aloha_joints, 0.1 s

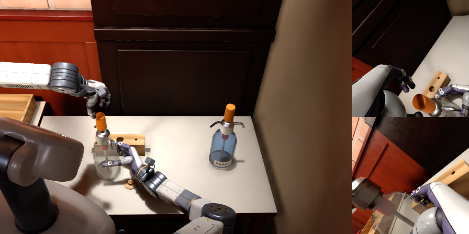R joints 58 14 -99 73 -132 -25 -77, 513 186 871, -34 94 0, 94 34 0, 89, tips 15 -8 124, 21 97 127, 4 96 126, -13 96 123, -28 104 102. L joints 123 55 -106 123 77 -77 73, 504 198 1095, 0 -1 -100, -100 -5 0, 45, tips 15 -17 124, 24 -76 125, 7 -77 125, -10 -40 66, -22 -39 60. Torso joints 676. Base. Camera -170 -382 1884, 66 30 -69, 44 -90 4
[2.141, 0.961, -1.850, 2.151, 1.337, -1.336, 1.268, 0.46, 0.015, -0.017, 0.124, 0.024, -0.076, 0.125, 0.007, -0.077, 0.125, -0.010, -0.040, 0.066, -0.022, -0.039, 0.060, 1.006, 0.251, -1.730, 1.269, -2.301, -0.432, -1.339, 0.93, 0.015, -0.008, 0.124, 0.021, 0.097, 0.127, 0.004, 0.096, 0.126, -0.013, 0.096, 0.123, -0.028, 0.104, 0.102, 0.676, 0.000, 0.000, 0.000]

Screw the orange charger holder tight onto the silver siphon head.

[2.177, 0.836, -1.896, 2.127, 1.334, -1.516, 1.641, 0.47, 0.015, -0.017, 0.124, 0.024, -0.076, 0.125, 0.007, -0.077, 0.125, -0.010, -0.040, 0.066, -0.022, -0.039, 0.060, 1.009, 0.252, -1.730, 1.272, -2.299, -0.428, -1.336, 0.77, 0.015, 0.019, 0.127, 0.020, 0.092, 0.128, 0.005, 0.080, 0.126, -0.012, 0.091, 0.124, -0.029, 0.105, 0.102, 0.675, 0.000, 0.000, 0.000]
